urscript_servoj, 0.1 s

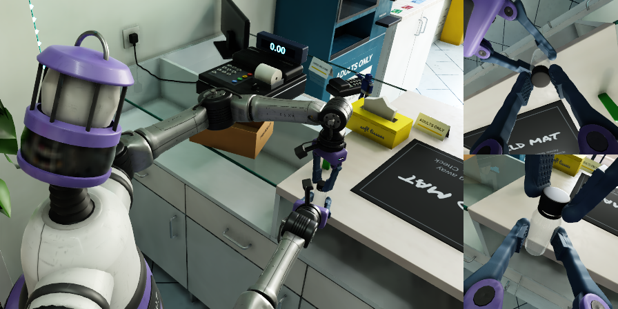R joints 63 -23 -64 45 -125 24 -9, 585 330 53, 43 85 -31, 89 -46 0, 33. L joints 97 43 -84 71 -89 102 -120, 587 336 114, 0 0 -100, -51 86 0, 25. Torso joints 266. Camera 274 -612 877, 6 81 -58, 100 -4 4
servoj([1.1038, -0.4002, -1.1091, 0.7816, -2.1882, 0.4161, -0.1491]) # right
rq_move(172) # right
servoj([1.6875, 0.7466, -1.4644, 1.2437, -1.5486, 1.7760, -2.0972]) # left
rq_move(191) # left
set_torso([0.266])

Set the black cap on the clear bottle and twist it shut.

servoj([1.1051, -0.3995, -1.1093, 0.7836, -2.1899, 0.4175, -0.1458]) # right
rq_move(187) # right
servoj([1.6817, 0.7471, -1.4579, 1.2459, -1.5539, 1.7769, -2.4626]) # left
rq_move(211) # left
